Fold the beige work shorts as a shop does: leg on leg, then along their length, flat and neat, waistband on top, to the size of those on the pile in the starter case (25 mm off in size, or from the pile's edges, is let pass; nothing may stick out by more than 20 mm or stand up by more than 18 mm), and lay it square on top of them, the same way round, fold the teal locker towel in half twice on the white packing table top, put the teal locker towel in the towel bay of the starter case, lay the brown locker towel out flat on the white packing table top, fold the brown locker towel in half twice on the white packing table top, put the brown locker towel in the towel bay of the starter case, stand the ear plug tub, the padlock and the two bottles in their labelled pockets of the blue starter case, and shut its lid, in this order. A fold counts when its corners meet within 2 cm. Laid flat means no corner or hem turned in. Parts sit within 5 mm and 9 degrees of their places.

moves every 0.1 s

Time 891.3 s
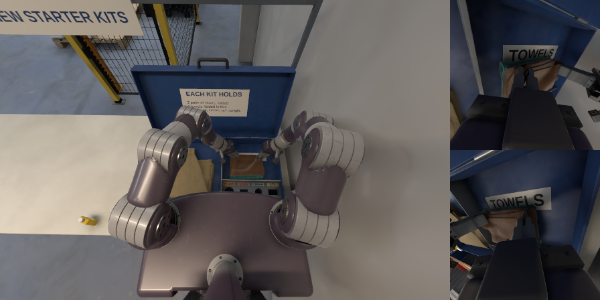C562 R547720357461592502592539494004e562605324 L515723358559581499581441498009e473611334 E500562

L497499499500500500497
L497499499
L497500499
hold
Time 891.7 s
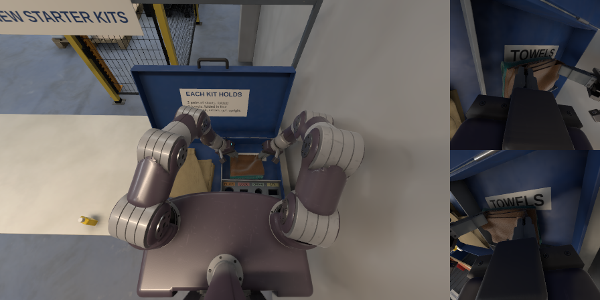C562 R547720357461592502592539494004e562605324 L514723358559581499581441498006e472611334 E500562

hold
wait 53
L499497499
L498494499
L497493499
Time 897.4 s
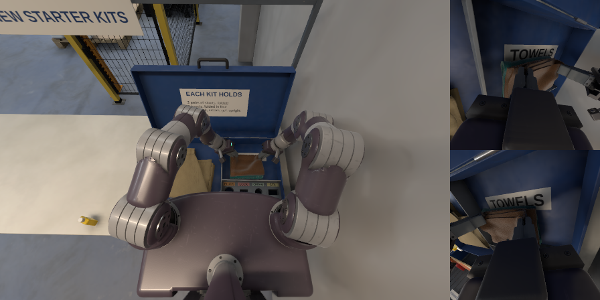C562 R547720357461592502592539494004e562605324 L514722358558581499581442498006e472610334 E500562

L497493499
L497494499
L497497499500499500500
L496499499500497500500
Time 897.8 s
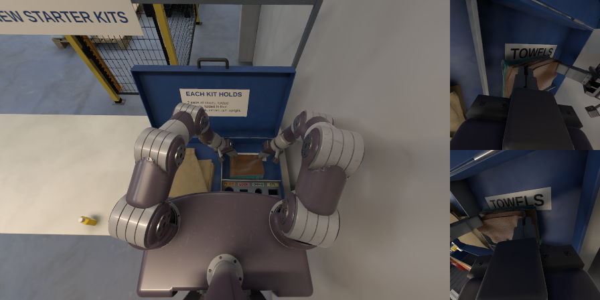C562 R547720357461592502592539494004e562605324 L513720358558581499581442499006e471608334 E500562

L496499500500497499500
L496499500500497499500
L495499500500497500500
L496499500500498500500
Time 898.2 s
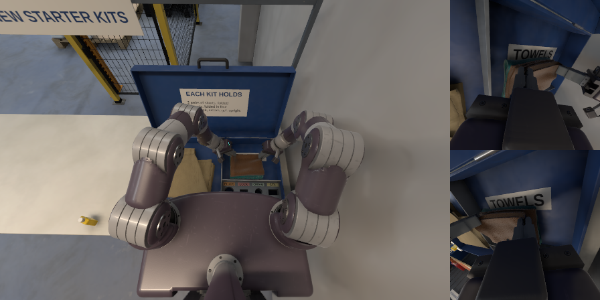C562 R547720357461592502592539494004e562605324 L511720359559581502581441502006e470608334 E500562

L497499500500498500500
L497499500
hold
hold
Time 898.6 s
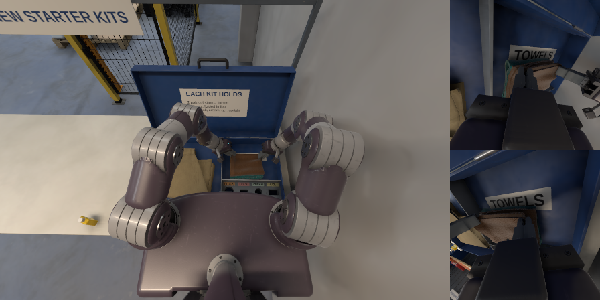C562 R547720357460592502592540494004e562605324 L510720359559581503581441504006e470608334 E500562

R500500500
R500501500 L499499500500501501500
R499502500500499499500 L499500501500501502500
R499503500 L499501501500501502500
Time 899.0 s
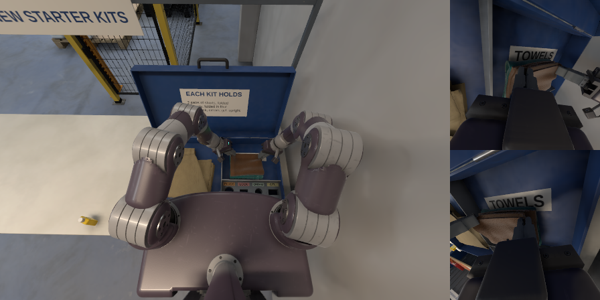C562 R547721358461592502592539495004e562606324 L510720359557582502582443503006e470608334 E500562

R500504500501499500500 L499501501500501502500
R500503500501499500500 L499501501500501502500
R500503499 L500502501500501502500
R499504499 L500503500500501502500
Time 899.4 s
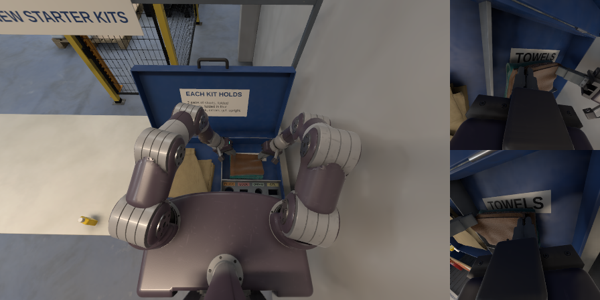C562 R547723358461592502592539496004e562608325 L511722360555583501583445501006e471608334 E500562

R499504499 L499503499
R500503499 L499503500
R500502499 L499504500
R499502499 L499504499
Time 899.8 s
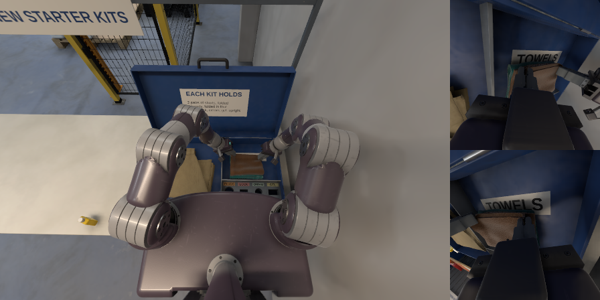C562 R547724358461592502592539496004e562610325 L511724361555584501584445501006e471610335 E500562

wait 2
R500499499 L499499499
hold
R500499499500500499510 L499500499500500501507
R502500499500500496508 L498500499500500505500
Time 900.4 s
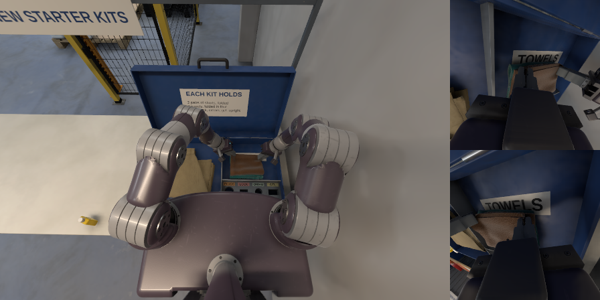C562 R547725358461592502592539496008e562610325 L511724361554584501584446501009e471611335 E500562

R503501499500500493508 L496501499500500509508
R503501499500500492500 L497500499500500512500
R502500499500500491506 L497499498500500514506
R502499499500499490500 L496499498500500514500
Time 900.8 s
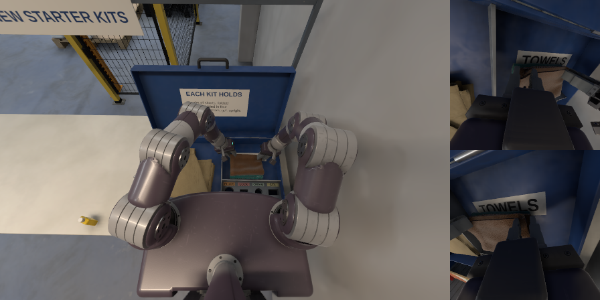C562 R548725358472596502596528496022e558608326 L509725360539592500592461501023e477607334 E500562

R503499499499500490507 L496499499500500514506
R503499499499500490500 L496499499500500513500
R503499498500500491506 L496499498500500512506
R503498499500500493500 L496499498499500511500
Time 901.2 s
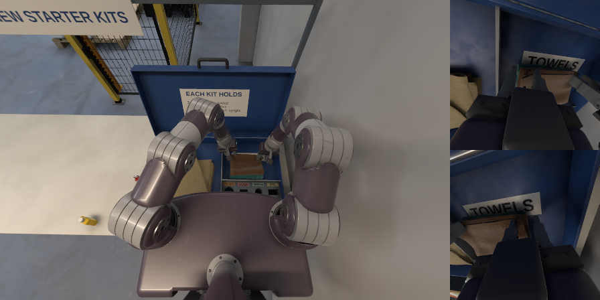C562 R550725358486599501599514496035e554605328 L508724360521598500598479500035e484604335 E500562

R502498499500500494500 L496498498500499509500
R501496499500500496500 L497496499501499506500
R500492499 L498493499500500502500
R500489499 L499490498
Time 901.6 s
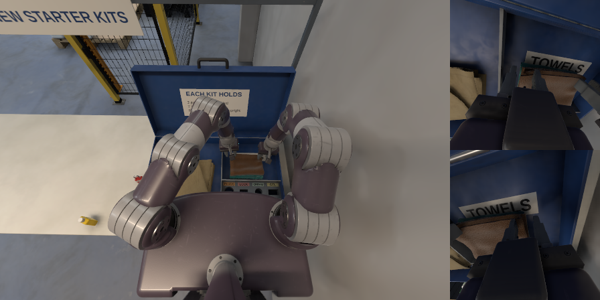C562 R551724358491600501600509496035e553602329 L507723361512599500599488501035e486602334 E500562

R499488498500500500504 L499488498500500500503
R499486498 L499487499
R500485499500500500503 L498487499500500500504
R500486499 L498487499
